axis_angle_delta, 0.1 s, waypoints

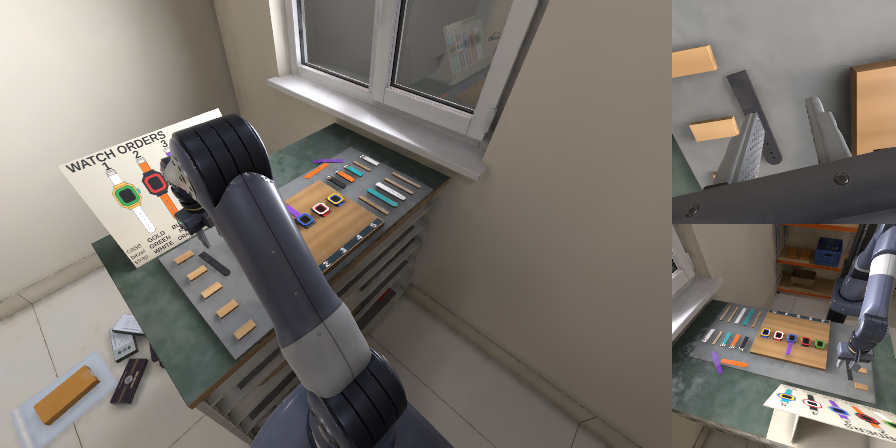R 605 -22 927, -1 0 -100, 16 -99 0, 38. Base. Head -43 46. Camera 0 99 1530, 50 -48 -72, -69 -73 0

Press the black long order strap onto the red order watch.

position: 0.6 3.1 -0.7; rotation: 0.42 0.03 -0.91 1.2
base: 0.0 0.0 0.0
